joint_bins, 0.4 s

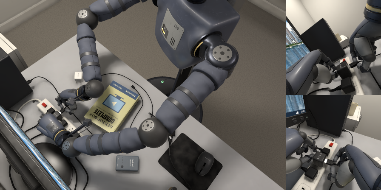R joints 70 7 -96 80 30 -95 152, 609 0 38, 42 21 -89, 44 -90 0, 6, tips 18 32 106, 18 62 108, 6 44 75, -10 40 66, -22 38 59. L joints 79 22 -114 51 16 38 74, 675 27 64, 13 -55 -83, -37 74 -55, 0, tips 16 -37 124, 16 -56 125, 6 -43 74, -10 -40 66, -21 -39 59. Torso joints 621. Base. Camera 565 522 1028, -27 -40 -88, -89 45 7

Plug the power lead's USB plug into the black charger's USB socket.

128 131 127 132 127 130 126 16 128 128 128 128 128 128 128 128 128 128 128 128 128 128 128 128 128 128 128 128 128 128 0 128 128 128 128 128 128 128 128 128 128 128 128 128 128 128 128 128 128 128
